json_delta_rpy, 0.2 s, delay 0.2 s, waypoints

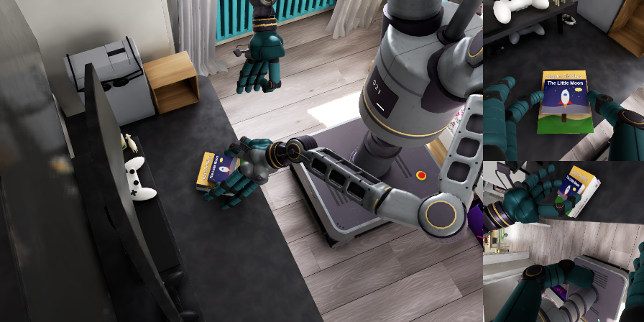R 528 -143 197, 19 70 -69, 16 -72 -68, 102, tips 0 34 167, 37 164 206, 0 164 206, -37 164 207. L 757 7 85, 57 -39 -72, -58 -81 -2, 103, tips 0 71 232, 37 -124 232, 0 -60 234, -37 -125 232. Camera 1003 683 1602, -18 -41 -90, -92 39 2

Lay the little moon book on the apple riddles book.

{"right": {"position": {"x": 0.0, "y": -0.3, "z": -0.2}, "rotation": {"roll": -0.8, "pitch": 0.1, "yaw": 0.0}, "thumb": {"thumb_x": 0.0, "thumb_y": 0.1, "thumb_z": -0.3}, "index": {"index_x": 0.0, "index_y": 0.1, "index_z": -0.1}, "middle": {"middle_x": 0.0, "middle_y": 0.6, "middle_z": -0.6}, "ring": {"ring_x": 0.0, "ring_y": -0.2, "ring_z": 0.0}}, "left": {"position": {"x": 0.0, "y": 0.2, "z": 0.6}, "rotation": {"roll": 0.1, "pitch": 0.2, "yaw": 0.0}, "grip": 0.53, "thumb": {"thumb_x": 0.0, "thumb_y": 2.8, "thumb_z": 0.2}, "index": {"index_x": 0.0, "index_y": 0.2, "index_z": 0.1}, "middle": {"middle_x": 0.0, "middle_y": -1.8, "middle_z": 0.2}, "ring": {"ring_x": 0.0, "ring_y": -0.6, "ring_z": 0.0}}}
